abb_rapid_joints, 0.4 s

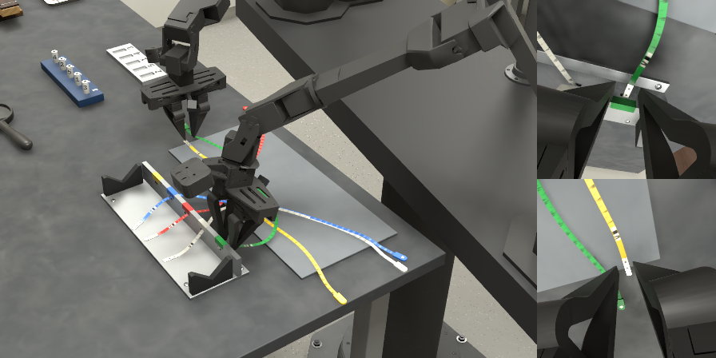R joints 43 51 56 0 74 124, 469 -93 33, -1 -1 -100, 99 15 -1, 16. L joints 33 35 87 -13 49 52, 511 221 37, 24 4 -97, -20 98 -1, 25. Camera 842 1137 859, -32 -74 -59, -92 39 1
T_ROB_R: MoveAbsJ [42.6,50.9,55.8,0.1,73.8,123.7], vmax, fine, tool0;
T_ROB_R: g_MoveTo 16.3;
T_ROB_L: MoveAbsJ [32.7,35.0,86.5,-12.9,48.6,51.7], vmax, fine, tool0;
T_ROB_L: g_MoveTo 25.3;

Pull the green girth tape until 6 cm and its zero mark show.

T_ROB_R: g_MoveTo 16.5;
T_ROB_L: MoveAbsJ [33.6,33.8,90.9,-13.4,45.7,52.3], vmax, fine, tool0;
T_ROB_L: g_MoveTo 25.2;
